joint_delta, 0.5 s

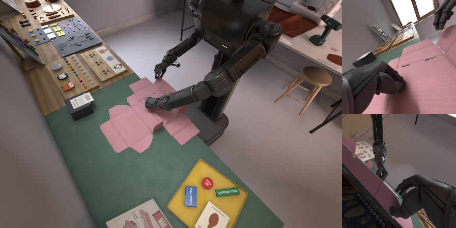R joints -39 13 7 115 -63 21 73, 360 -214 831, 67 25 -70, 66 24 72, 35, tips 13 16 104, 20 63 105, 6 63 105, -8 34 55, -18 32 50. L joints 77 6 -132 62 14 14 89, 514 -82 792, -12 -25 -96, -45 88 -18, 0, tips 13 -44 100, 21 -40 105, 4 -34 99, -8 -34 52, -17 -33 47. Torso joints 768. Base. Camera 846 466 1629, -38 -42 -83, -77 63 4

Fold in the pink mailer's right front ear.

R633754386469480496691501t500500500i500500500m500500500l500500499 L491500501491499505497500t503485491i495512494m500505498r500500497l500500497 B500500500
